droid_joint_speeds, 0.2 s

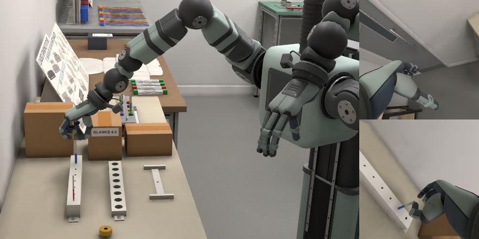R joints 131 -11 -31 102 -20 11 19, 593 -318 106, 12 -3 -99, 96 -27 12, 7, tips 15 25 91, 15 54 92, 6 36 62, -8 33 55. L joints 166 55 44 99 80 -13 -43, 470 382 330, 0 0 -100, -97 -23 0, 81, tips 13 10 103, 18 -89 104, 3 -89 105, -11 -90 102. Torso joints 727. Base. Camera 1155 1148 718, -49 -80 -33, -86 51 4

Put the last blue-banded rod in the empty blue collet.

[-0.14, 0.03, 0.04, -0.04, 0.06, 0.11, 0.03, 0.91, 0.000, 0.000, 0.000, 0.000, 0.000, 0.000, 0.000, 0.000, 0.000, 0.000, 0.000, 0.000, 0.00, 0.00, 0.00, 0.00, 0.00, 0.00, 0.00, 0.00, 0.000, 0.000, 0.000, 0.000, 0.000, 0.000, 0.000, 0.000, 0.000, 0.000, 0.000, 0.000, 0.000, 0.000, 0.000, 0.00]
